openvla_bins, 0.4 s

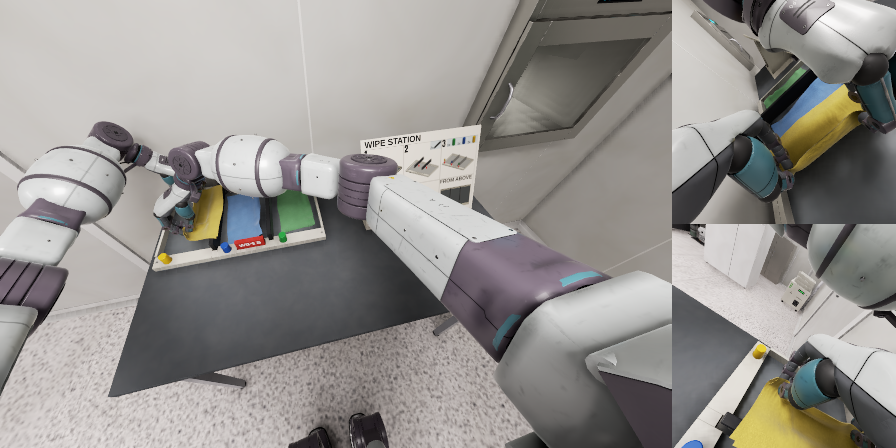R -466 11 716, 1 62 78, -98 18 -13, 0, tips 24 64 150, 30 84 153, 6 72 154. L -508 -119 812, -4 47 88, -98 18 -13, 0, tips 23 -43 152, 30 -63 153, 6 -58 153. Base. Head -15 52. Camera 643, 0 -62 -78

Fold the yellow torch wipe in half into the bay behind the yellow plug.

96 146 140 128 128 128 0 128 128 128 128 128 128 128 128 128 96 146 140 128 128 128 0 128 128 128 128 128 128 128 128 128 128 128 128 128 128
